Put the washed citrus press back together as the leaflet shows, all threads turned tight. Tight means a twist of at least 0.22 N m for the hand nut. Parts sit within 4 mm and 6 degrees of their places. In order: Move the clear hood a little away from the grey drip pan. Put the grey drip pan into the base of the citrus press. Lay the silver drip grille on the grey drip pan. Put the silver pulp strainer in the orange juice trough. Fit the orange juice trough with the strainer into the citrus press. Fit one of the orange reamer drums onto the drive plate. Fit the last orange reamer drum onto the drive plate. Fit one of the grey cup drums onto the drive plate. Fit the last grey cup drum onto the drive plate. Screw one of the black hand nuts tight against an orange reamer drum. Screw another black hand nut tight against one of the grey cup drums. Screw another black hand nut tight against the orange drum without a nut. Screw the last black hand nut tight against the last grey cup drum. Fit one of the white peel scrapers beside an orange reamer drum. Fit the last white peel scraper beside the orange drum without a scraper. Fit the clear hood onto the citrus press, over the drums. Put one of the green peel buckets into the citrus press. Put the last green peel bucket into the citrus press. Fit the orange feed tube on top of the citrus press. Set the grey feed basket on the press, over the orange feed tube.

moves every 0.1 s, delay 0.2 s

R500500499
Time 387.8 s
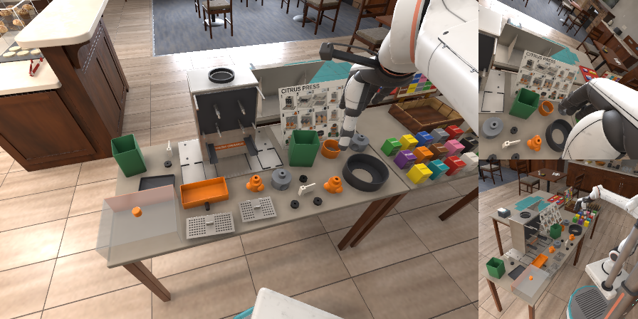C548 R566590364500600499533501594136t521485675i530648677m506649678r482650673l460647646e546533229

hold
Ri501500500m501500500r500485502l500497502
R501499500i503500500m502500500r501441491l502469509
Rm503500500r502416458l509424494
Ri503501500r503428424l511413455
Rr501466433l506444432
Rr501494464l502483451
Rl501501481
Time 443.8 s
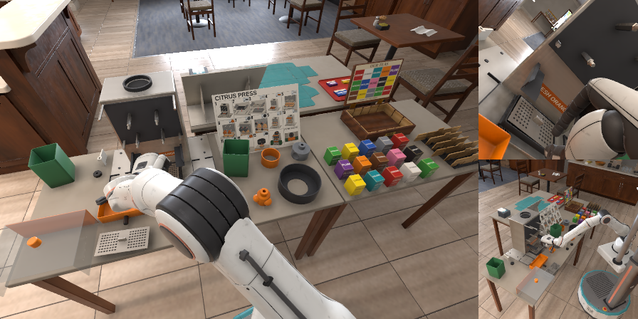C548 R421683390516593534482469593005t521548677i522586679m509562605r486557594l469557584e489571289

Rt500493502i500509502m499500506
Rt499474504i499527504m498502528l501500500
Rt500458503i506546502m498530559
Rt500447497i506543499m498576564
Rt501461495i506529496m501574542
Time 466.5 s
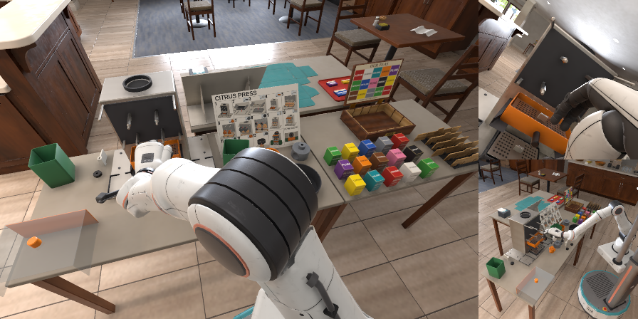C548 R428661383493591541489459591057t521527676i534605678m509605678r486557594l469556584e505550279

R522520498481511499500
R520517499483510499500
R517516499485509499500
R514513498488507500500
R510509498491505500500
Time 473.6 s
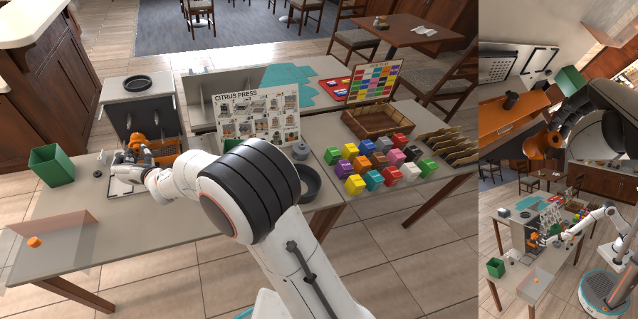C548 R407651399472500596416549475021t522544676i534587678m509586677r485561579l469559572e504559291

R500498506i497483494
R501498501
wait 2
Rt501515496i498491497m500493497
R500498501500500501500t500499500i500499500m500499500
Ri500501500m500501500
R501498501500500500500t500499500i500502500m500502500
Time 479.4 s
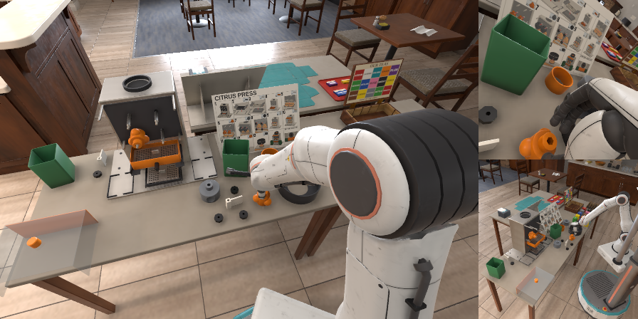C548 R525687378501600499533501594044t522534676i534600678m509599678r486557594l470555584e537541284

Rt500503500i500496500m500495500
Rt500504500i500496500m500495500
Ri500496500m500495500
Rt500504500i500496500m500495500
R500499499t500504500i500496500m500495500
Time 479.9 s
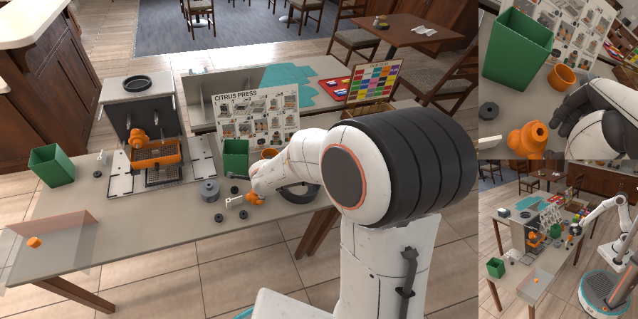C548 R526690378501600499533501594032t522539677i534594678m509591678r486557594l470555584e537542286

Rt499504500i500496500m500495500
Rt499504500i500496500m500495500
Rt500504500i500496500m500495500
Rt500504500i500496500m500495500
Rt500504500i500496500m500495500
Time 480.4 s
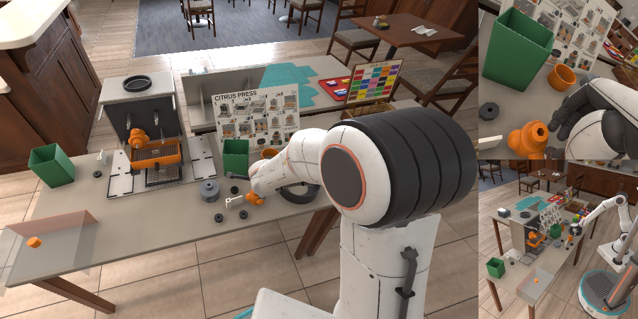C548 R525690378501600499533501594019t521545677i534587678m509583678r486557594l470555584e536542286

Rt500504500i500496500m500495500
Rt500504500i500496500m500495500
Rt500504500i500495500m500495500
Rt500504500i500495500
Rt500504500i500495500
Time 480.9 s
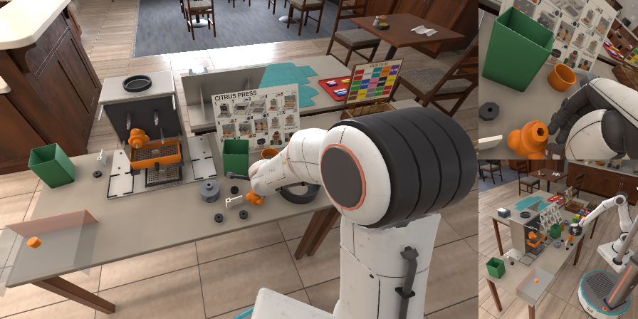C548 R525690378501600499533501594005t522551677i534580678m509574678r486557594l470555584e536542286

R501497499t500499500i500503500m500508500
R501487499t500492500i501512501m500515500
R500476499t500486500i500516500m500517500
R497471500t500483500i500516500m500518500
R492474501500501500500t500482500i499516499m500518500
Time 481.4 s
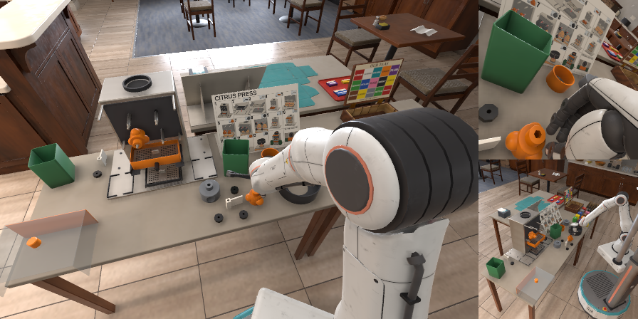C548 R525684378501600499533501594020t522546677i534589679m509587678r486557594l470555584e538540282

R484479503500502500500t500486500i500512500m500514500
R480485503501502500500i500508500
R486492502i500503500
hold
hold
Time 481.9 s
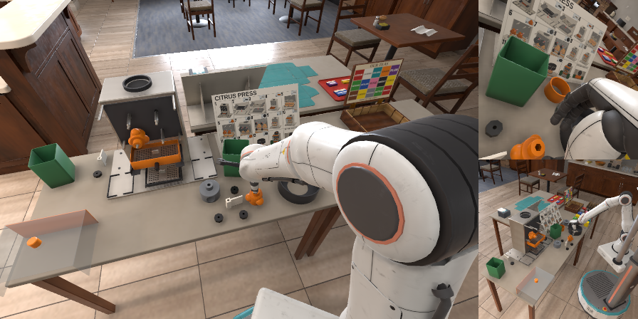C548 R518675380501600501536499593057t521528677i534605678m509605678r486557594l470555584e537538277

hold
R500512497499501501500t500504500i500497500m500497500
R499524496498503501500t500506500i500495500m500495500
R500527496m500495500
R500522498500501500500t500505500i500495500m500495500
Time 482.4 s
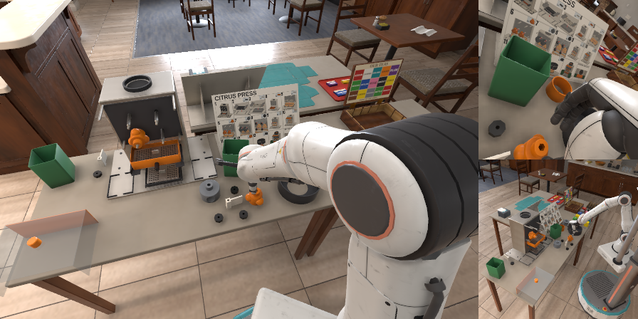C548 R518680379500600498538501593052t522530677i534603678m509603678r486557594l470555584e535540281

R501518498t500504500i500495500m500495500
R500515499t500504500i500495500m500495500
R501508499t500504500i500495500m500495500
R501502499t500504500i500495500m500495500
Rt500504500i500495500m500495500
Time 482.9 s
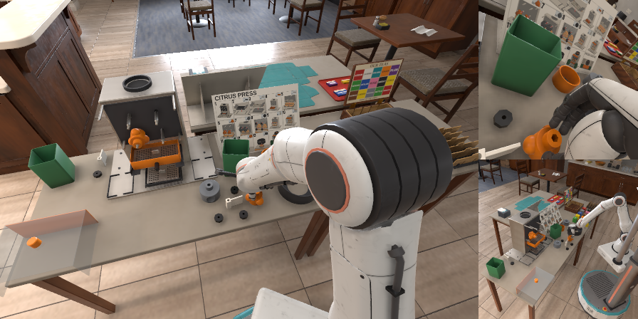C548 R518690379500600498538502592038t522537677i534595678m509595678r486557594l470555584e533544287

Rt499504500i500495500m500495500
Rt499505500i500495500m500495500
Rt500505500i500501500m500495500
Rt500505500i500502500m500495500
Rt501505499i499496499m500498499
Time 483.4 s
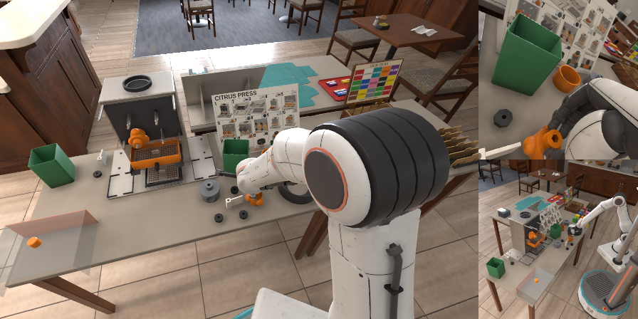C548 R518690379500600498538501592026t521542677i534590678m509588678r486557594l470555584e533544287

Rt501514496i499491498m500494497r500500497l501501497
Rt501515495i499491498m500493496r500500496l501501496
Rt501517495i499491498m500492497r500500496
Rt501519494i498490497m499491496r500500496l501501496
Rt502521494i498489497m499490496r500500496
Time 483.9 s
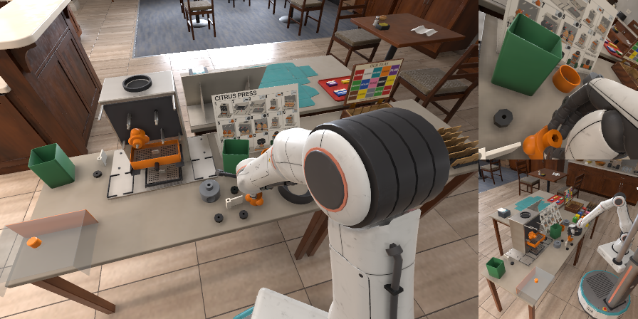C548 R518690379500600498538501592022t522544676i534589678m509587678r486557590l470556581e533544287

Ri498488497m499489496r500501496l501501497
R500497499r500501496l500501497
R499484499m500490496r500501496l500501497
R498470499501498499500
R491460499503491495500t501525492i498487496m500489495r500501496l500501497
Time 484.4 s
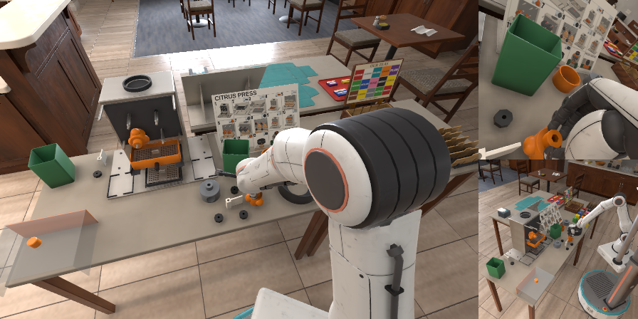C548 R517685379500600499538501592022t522544676i533588678m509586678r486558583l470558575e533543285

R483457498505484491500t502528490i498486495m499488494
R474454498508478487500t502531489i498484495m499487494r499502498l500501498
R468452498511472484500r499502499
R465454497512470481500r499502499
R464457497512470480500i497484494
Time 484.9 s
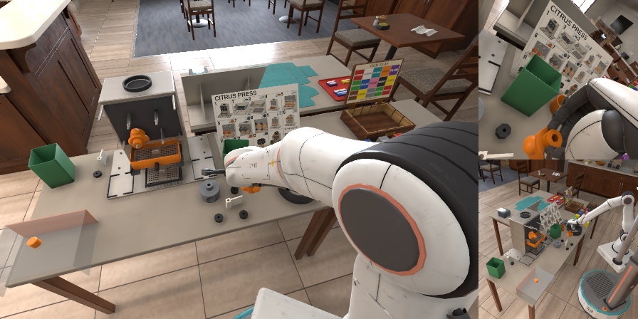C548 R508664379518597514504485599021t522545676i534588678m508585678r486560580l469560573e536536269

R464461497512470480500
R464464497513470479500
R463470496514471478500
R463475497514472478500
R463480498515473477500
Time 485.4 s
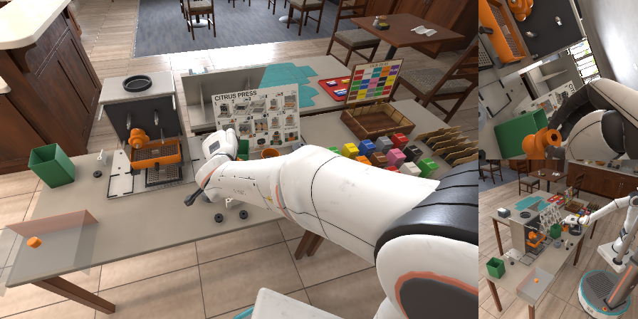C548 R488642380536577552443474578019t521546676i534589678m508584677r485561580l469560573e538533259

R463486498515473476500
R463493498515474476500
R463497499515474476500
R462504500515473476500
R463510501515474476500
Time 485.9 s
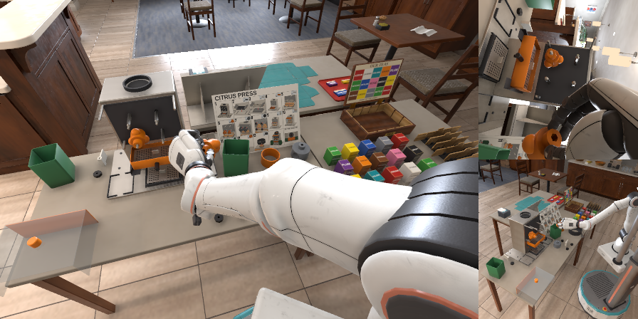C548 R467634381529541587406494534019t521546676i534589678m508584677r485561580l469560573e534534261

R463518501515474476500t503528490i497482494r500501499
R463523501515474477500
R466527502514475479500
R471529502511477482500
R476527501509481486500
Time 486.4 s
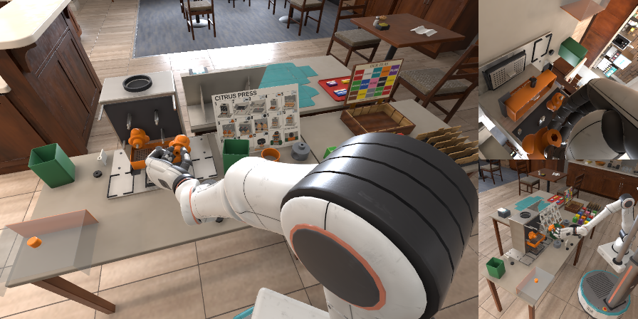C548 R445642382495508600406534492019t521546676i534589678m508584677r486561579l469560572e523540273

R482523501507485490500
R491513501503491495500
hold
R501500500
hold
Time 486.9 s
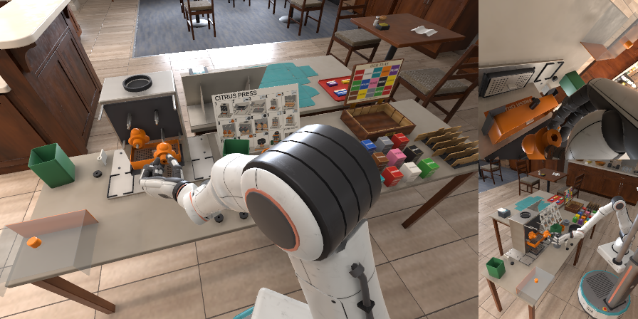C548 R435651383474500596416550477019t521546676i534589678m508584677r486561579l469560572e518545281

hold
hold
R500498505501499494500
R498496511502498490500
R497496513501498493500
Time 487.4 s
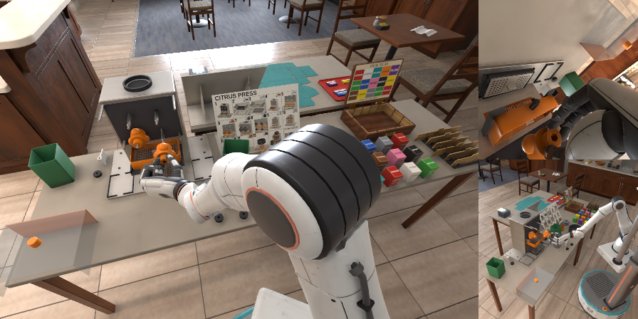C548 R435651384473501596418553477019t521546676i534589678m508584677r486561579l469560572e518545281

R497498513
R497499513
R497499514
R495498521t503527491i497481494m500490496
R493498529
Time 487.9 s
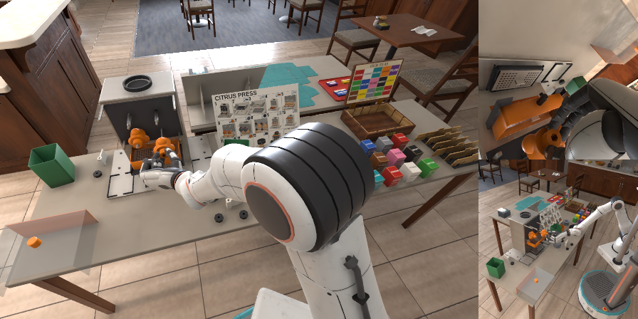C548 R433650391471502596422558476019t521546676i534589678m508584677r486561579l469560572e517547284

R493498532
R493498530
R495498522
R498498514
R500498505
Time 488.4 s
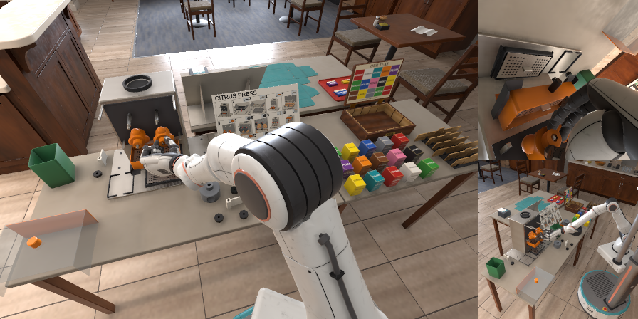C548 R429650407471502596422558476019t521546676i535588678m509584677r486561579l469560572e514553292

R501498501
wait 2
Rt501514496i498490497m500494498
R501499500500500501500t501500500i500499500m500499500
Rt500499500i500501500m500501500
R501499500500500500500t500499500i500502500m500502500
Rt500499500i500502500m500502500
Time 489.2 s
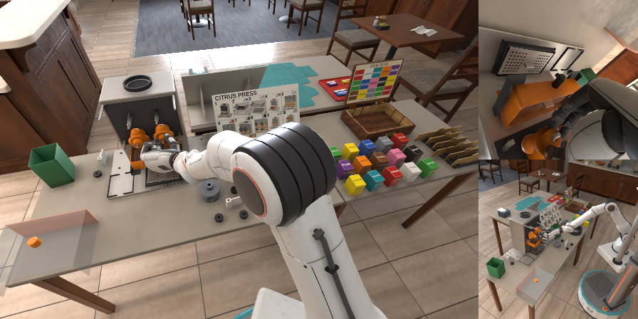C548 R428650409471502596422557475022t521545676i535590679m509585678r486561579l469560572e514554293

Rt500498500i500502500m500503500
R501499498t500491500i499507499m500511499r500498505l501497503
R502499495t500490500i499509499m500515499l500498504
R505499483i499506499m500510500r500497510l501497508
R508499471m500503501r500499506l500499505
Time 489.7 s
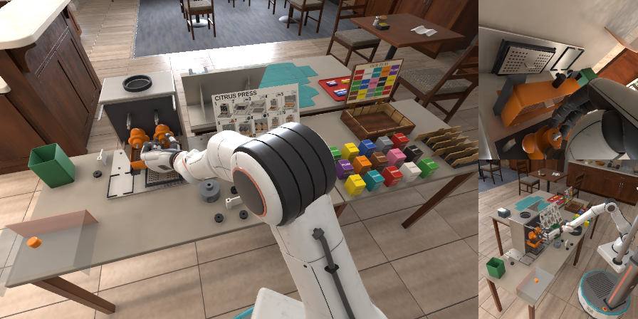C548 R428650409471502596422558475034t521539676i535595678m509593677r486560582l469558574e514554293

R508498469r500500505
R507499474r500500503l501500502
R504499486r500499504l501500502
R502499495r500500503l501500502
Rr500499502l500500503
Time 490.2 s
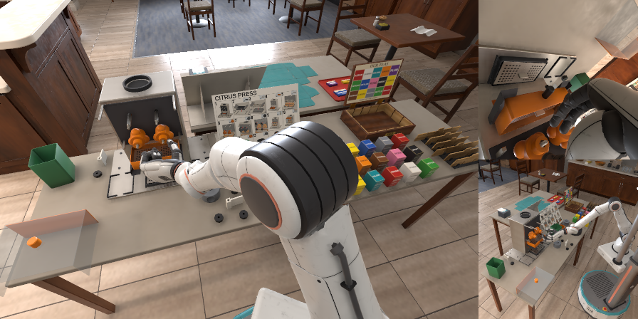C548 R432650396471502596422558475045t521534676i534600678m509599678r486558591l469556581e516549287

hold
R503499500499501500500t501496501i500503501m500504500
R516497501494506503500t501493501i500506501m500506500
R531496502488511506500
R544495504483515509500i500503500
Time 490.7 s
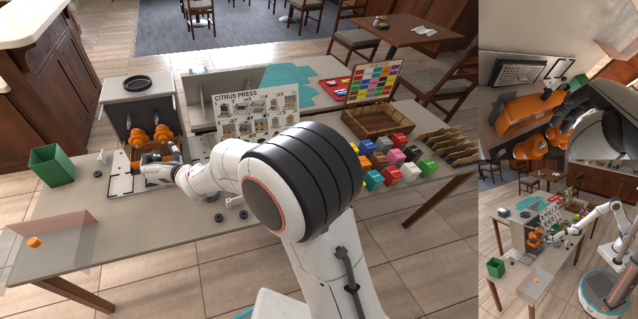C548 R433650396473504596422557475048t521532677i534601678m509601678r486557594l469556584e518548286

R553495507480519511500
R559496510478523513500
R562497512478526515500
R565499515478529516500
R565501517480531516500
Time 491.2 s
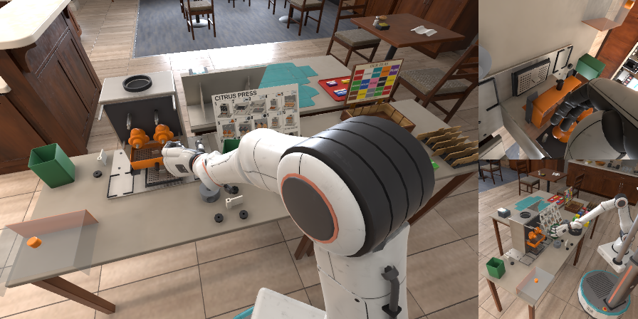C548 R461650400502535593406533489057t522527677i534605678m509605678r486557594l469556584e529541279

R564501520481532516500
R564503521483532516500
R564503523485533516500
R563504525486533516500
R562504526488532516500
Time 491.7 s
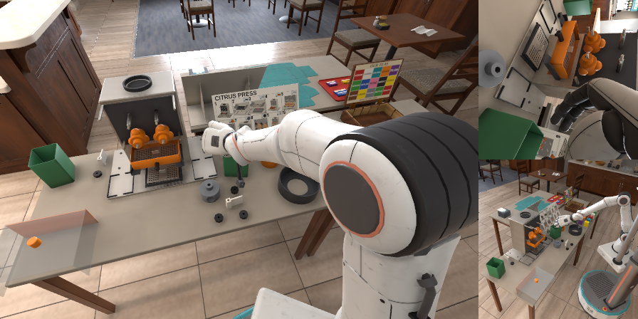C548 R496654408532571563408507538057t522527677i534605678m509605678r486557594l469556584e536540281

R562505527490532515500
R561507526492531514500
R561508528494532514500
R560509529495533514500
R558510529496532513500
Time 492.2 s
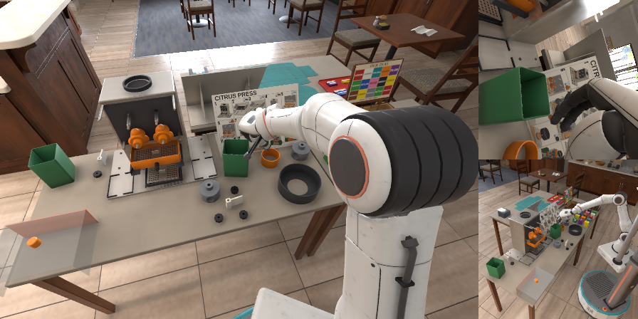C548 R530661421532592521451497587057t522527677i534605678m509605678r486557594l469556584e542546293

R558511529497532512500
R557513529499532512500
R554514528500531511500
R550514526501529510500
R543512522502525507500
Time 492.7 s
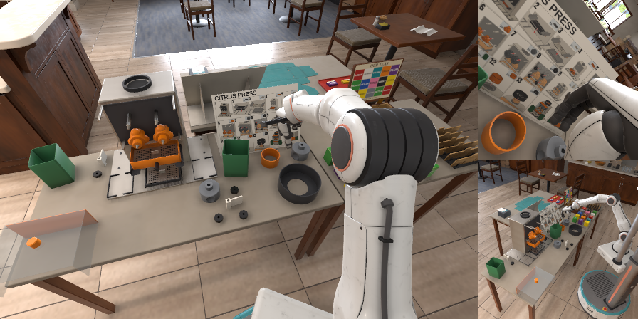C548 R555668434515599500504499600057t522527677i534605678m509605678r486557594l469556584e550559309

R535510518503520505500
R527508514503516504500
R521506510502512503500
R512503506502506501500
R504500502502502499500
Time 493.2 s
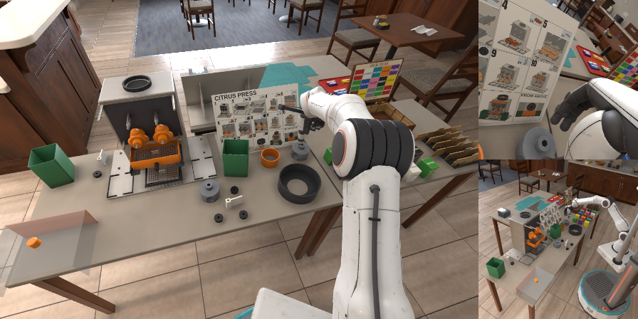C548 R573674444500600498542501591057t522527677i534605678m509605678r486557594l469556584e555570318

hold
R500499499
R501502499t500505500i500496500m500497500
R499512498500499500500t500507500i500494500m500495500
R498523498500498500500t500507500i500494500m500495500
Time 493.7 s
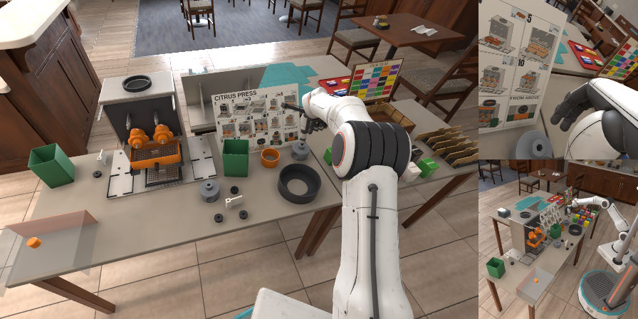C548 R575675445500600500546500589057t522527677i534605678m509605678r486557594l469556584e555571318

R499526498t500506500i500494500m500495500
R500522498t499505500i500494500m500495500
R500518498500500500500t499505500i500494500m500495500
R500515499t500505500i500494500m500495500
R500508500t500506500i500494500m500495500
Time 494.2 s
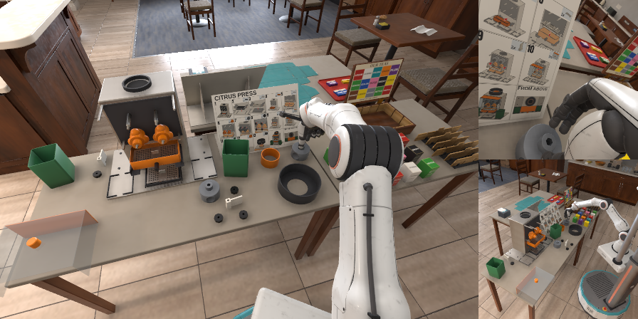C548 R575687445500600500544500590038t521537677i534595678m509597678r486557594l469556584e556575321

R500502499t500506500i500494500m500495500
Rt500506500i500499500m500495500
Rt500506500m500495500
Rt500501499m500495500
Rt500503499i499497499m500499500
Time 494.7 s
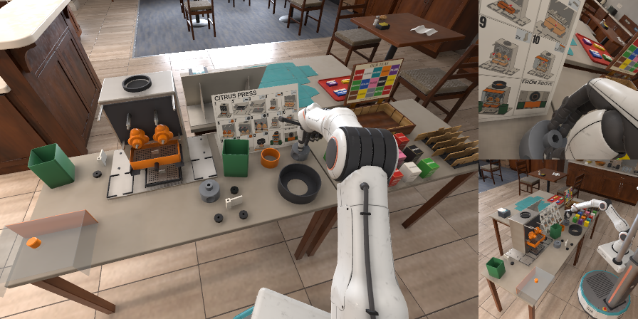C548 R574690445500600500544500590025t521544677i534590679m509590678r486557594l469556584e556577322

Rt501514496i499491498m500495498r500500498l501500499
Rt502526492i498486496m500490495r500500496l501501496
Rt503534488i497483495m500486494r500500496
Rt503529490i497485495m499488495r500500496l501501496
Rt503522493i498487496m499491496r500500496l501501497
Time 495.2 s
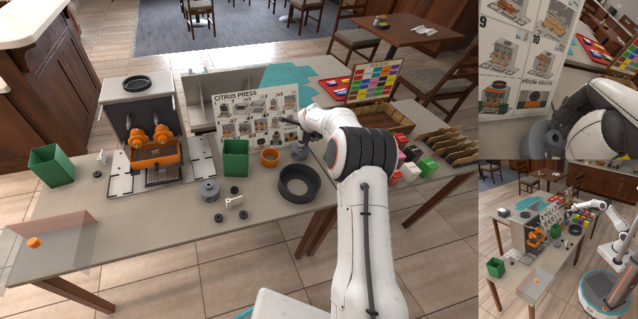C548 R574690445500600500544500590020t521547677i534589678m509587678r486557590l470557581e556577322

Rr500501496l501501497
Rr500501496l500501497
Rr500501496l500501497
hold
Rr499501496l500501497
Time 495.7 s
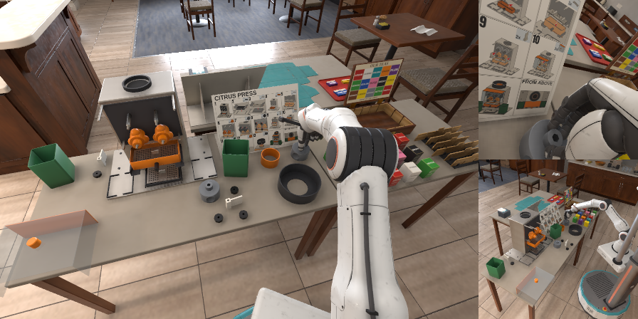C548 R574690445500600500544500590020t521547677i535589678m508587677r486558584l470558576e556577322

hold
R500498499
Rr500502498l500500498
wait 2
R500484498500499499500
R498470495499498499500
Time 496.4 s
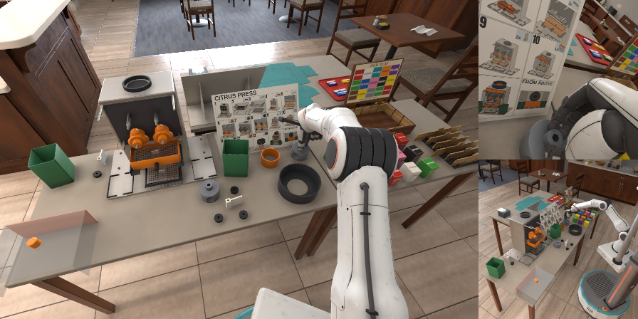C548 R574690445500600500544500590020t521547677i535589678m508587677r486560579l469559572e556577322

R490462489498493496500t504524492r499501500
R481465480496488492500t504527491i497485495m500490496
R470465471493481488500t504530489i497483494m500488495
R463464464492476484500t504531489i496482494
R457465459491472482500
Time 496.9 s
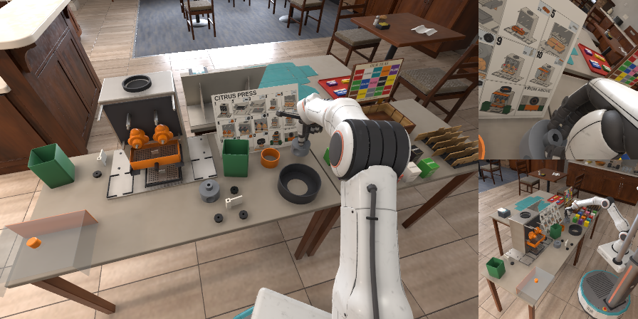C548 R569675439509599497531500595020t521547677i535589678m508587677r485560579l469559572e551563313

R456467457491470481500
R455469458491469480500
R455470460491469480500
R455472461492469480500
R455474462493469480500
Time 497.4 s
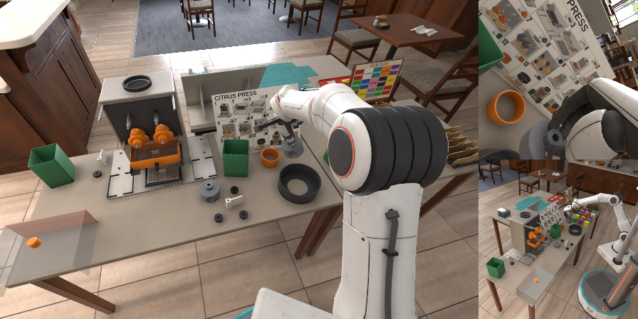C548 R548657418547589499479512597019t521547677i534589678m508586677r485561579l469559572e541546293

R455476464493469480500
R456478466494469480500
R456481468495469479500
R456482470496469479500
R457483472496470479500
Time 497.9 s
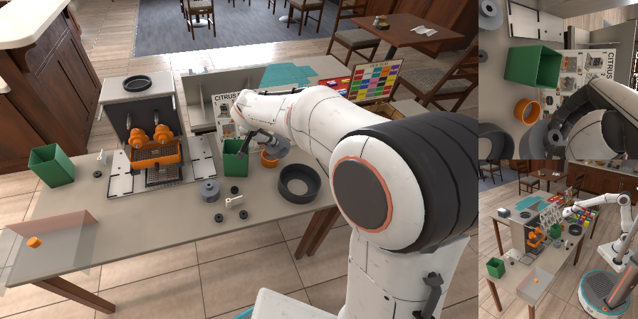C548 R525643400570566528437537568019t521547677i534589678m508586677r485561579l469559572e536538275

R457484474497470478500
R457487477498470478500
R457489478499470477500
R457489481500470477500
R455490483500471477500
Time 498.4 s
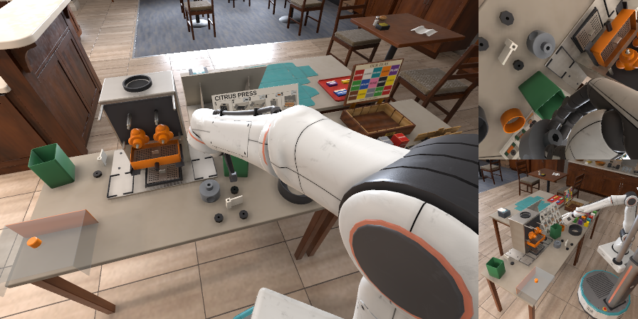C548 R500633389563538567431568526019t521547677i534589678m508586677r485561579l469559572e534535265

R455492486501472476500
R454494488502472475500
R452495491503472475500
R451496494504473475500
R451497497505474475500
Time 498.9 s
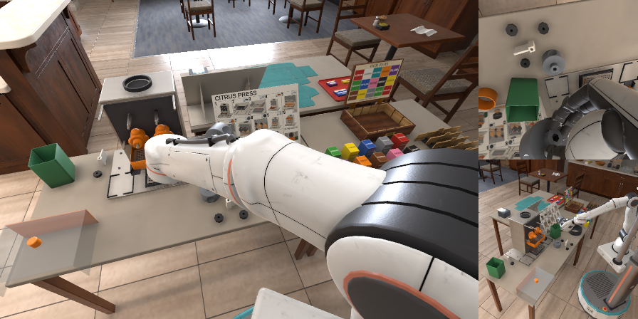C548 R474628382529514595464593497019t521547677i534589678m508586677r485561579l469559572e528536263

R450499499505475475500
R454500501505478477500
R460501502505482480500
R467501503505485484500
R475501503504489488500
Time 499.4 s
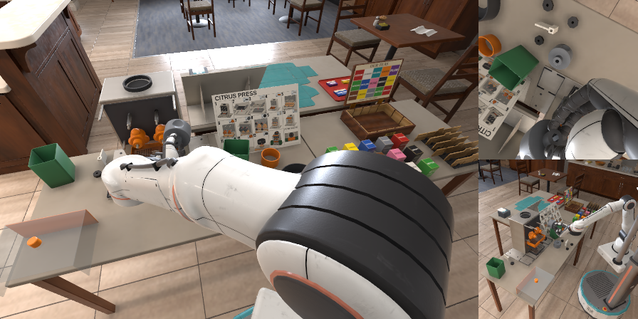C548 R445627382487502599511599499019t521547677i534589678m508586677r485561579l469559572e517540267

R488500501503494494500
R497499500
hold
hold
hold
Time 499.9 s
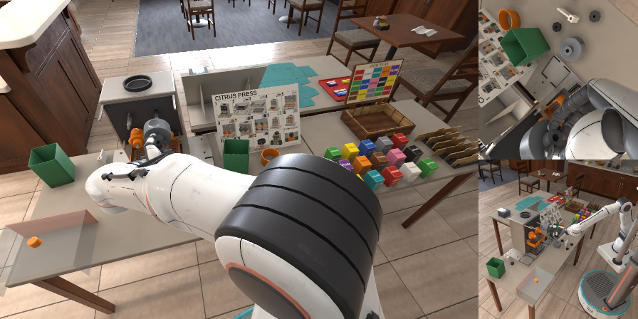C548 R435628383474500597526596507019t521547677i534589678m508586677r485561579l469559572e513543269

R501499499
hold
R502499500
R502499500
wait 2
R498499505500501501500
R495499511500502501500
